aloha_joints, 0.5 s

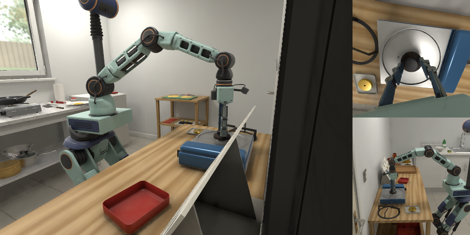R joints -11 50 -21 66 17 67 155, 656 5 109, 0 0 -100, 28 -96 0, 55. Torso joints 329. Base. Camera 753 -789 354, -35 91 -24, 93 36 -2
[-0.199, 0.866, -0.358, 1.145, 0.293, 1.177, 2.704, 0.40, 0.329, 0.000, 0.000, 0.000]

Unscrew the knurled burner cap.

[-0.234, 0.877, -0.424, 1.145, 0.345, 1.185, 2.987, 0.11, 0.329, 0.000, 0.000, 0.000]
